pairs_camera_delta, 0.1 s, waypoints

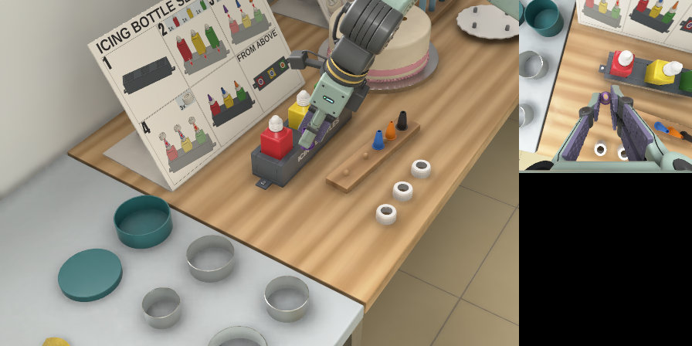R 85 -66 1166, -30 59 75, 40 -64 66, 16. Base. Camera 869, -5 -75 -66

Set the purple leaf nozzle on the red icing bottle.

position x=-13 y=-15 z=-5 rotation rx=+1.2 ry=+5.2 rz=+5.7 grip=-3 | base forward=+0 left=+0 turn_left=+0.0
